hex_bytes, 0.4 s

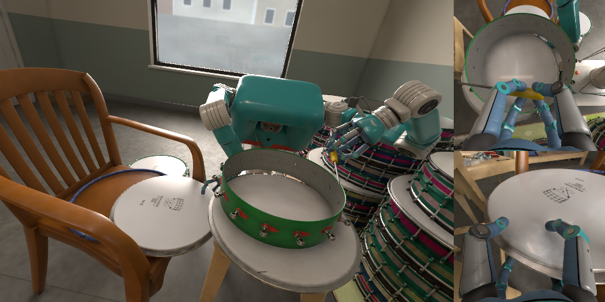R 0 550 625, -53 44 -73, -39 63 67, 79, tips 0 -50 123, 42 0 123, 0 42 123, -42 0 123. L 333 231 513, -63 77 9, -43 -44 79, 18, tips 0 15 122, 15 0 122, 0 -16 122, -16 0 122. Camera 959, 5 46 88, 99 -11 0

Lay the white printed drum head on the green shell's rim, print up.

8127F27F38008008006DA8008008007BA8008018007BA801845800801800800800800800800F9F800800800800800800800800800800800800
